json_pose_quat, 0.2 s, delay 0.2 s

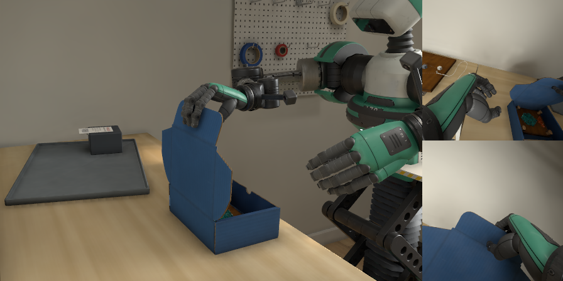R 664 8 241, 74 14 -66, 66 1 75, 2, tips 16 38 122, 21 54 123, 4 57 122, -12 58 122, -27 63 109. L 569 279 221, 23 -78 -59, -96 -29 0, 30, tips 15 -25 125, 21 -69 125, 4 -69 125, -12 -70 122, -27 -72 109. Base. Camera 1033 746 430, -46 -85 -26, -88 48 1
{"right": {"position": [0.664, 0.008, 0.241], "rotation": [0.244, 0.620, 0.666, 0.334], "gripper": 0.002, "thumb": [0.016, 0.038, 0.122], "index": [0.021, 0.054, 0.123], "middle": [0.004, 0.057, 0.122], "ring": [-0.012, 0.058, 0.122], "little": [-0.027, 0.063, 0.109]}, "left": {"position": [0.569, 0.279, 0.221], "rotation": [0.272, 0.715, -0.532, 0.363], "gripper": 0.030, "thumb": [0.015, -0.025, 0.125], "index": [0.021, -0.069, 0.125], "middle": [0.004, -0.069, 0.125], "ring": [-0.012, -0.070, 0.122], "little": [-0.027, -0.072, 0.109]}, "base": [0.000, 0.000, 0.000]}

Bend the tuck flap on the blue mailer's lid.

{"right": {"position": [0.652, 0.008, 0.237], "rotation": [0.342, 0.564, 0.620, 0.425], "gripper": 0.000, "thumb": [0.016, 0.040, 0.122], "index": [0.021, 0.055, 0.124], "middle": [0.004, 0.059, 0.125], "ring": [-0.012, 0.055, 0.122], "little": [-0.028, 0.063, 0.110]}, "left": {"position": [0.570, 0.279, 0.221], "thumb": [0.015, -0.024, 0.125]}}
